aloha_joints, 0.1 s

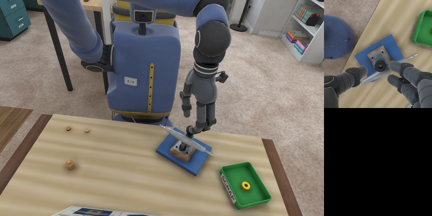R joints 146 4 -103 96 -72 53 162, 566 192 168, 1 1 -100, 92 39 1, 41, tips 0 -33 176, 15 31 178, -15 31 178. Torso joints 225. Camera 1000 58 625, -72 6 -69, 0 100 8
[2.540, 0.062, -1.799, 1.681, -1.265, 0.933, 2.827, 0.27, 0.000, -0.033, 0.176, 0.015, 0.031, 0.178, -0.015, 0.031, 0.178, 0.225]

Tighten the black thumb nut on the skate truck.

[2.594, 0.139, -1.762, 1.749, -1.216, 0.892, 2.747, 0.46, 0.000, -0.046, 0.177, 0.015, 0.046, 0.178, -0.015, 0.045, 0.178, 0.225]
